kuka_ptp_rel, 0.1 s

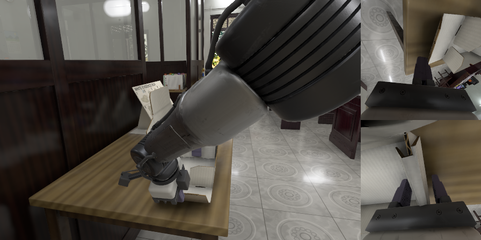R joints 42 29 -90 100 44 -76 75, 363 -94 811, 0 1 -100, 2 -100 -1, 47. L joints 41 61 -85 101 89 -46 25, 357 288 846, -11 -46 -88, -2 -89 46, 0. Torso joints 481. Base. Camera 225 758 1172, 23 -94 -26, -97 -23 -3

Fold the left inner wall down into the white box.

R: GRIP(46.9)
L: PTP_REL {A1 -0.10, A2 0.80, A3 0.10, A4 2.72, A5 -4.07, A6 1.63, A7 4.78}
L: GRIP(40.0)
